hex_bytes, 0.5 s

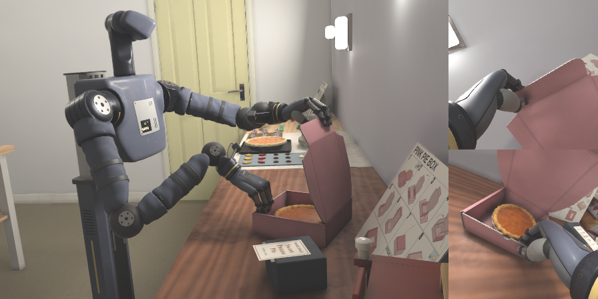R 90 442 1188, 23 97 11, 84 -14 -52, 0, tips 15 41 124, 22 53 125, 4 53 125, -13 52 122, -28 52 110. L 270 201 1187, 62 57 -54, -48 82 32, 0, tips 15 -40 124, 21 -53 125, 3 -53 125, -13 -53 122, -28 -56 110. Base. Camera 1298, -1 21 98, 100 7 0

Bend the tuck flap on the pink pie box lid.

7CD65E7BD80F80D76EFFF8008008008008008008077EF7FC8008008008008008007C18A980AC06776836FFF800800800800800800800800800800800800800800800800800800
